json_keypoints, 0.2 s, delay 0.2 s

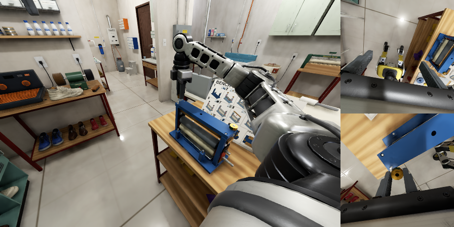R 457 -411 264, 0 0 -100, -93 37 0, 27. L 404 15 531, 0 0 -100, 0 -100 0, 110. Base. Head -40 34. Camera 109 -57 494, 63 -53 -57, -64 -77 0
{"right": {"points": [457.7, -411.1, 383.5, 478.9, -420.2, 263.5, 435.6, -402.8, 263.6]}, "left": {"points": [404.5, 15.5, 650.9, 404.5, -49.6, 531.0, 404.4, 80.4, 530.9]}, "base": [0.0, 0.0, 0.000], "head": [-0.698, 0.600]}

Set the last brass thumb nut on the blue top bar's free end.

{"right": {"points": [456.7, -411.1, 384.1, 475.3, -419.1, 264.1, 437.5, -403.9, 264.2]}, "left": {"points": [403.2, 15.7, 651.3, 403.5, -49.5, 531.4, 403.3, 80.5, 531.2]}, "base": [32.2, 0.0, 0.000]}
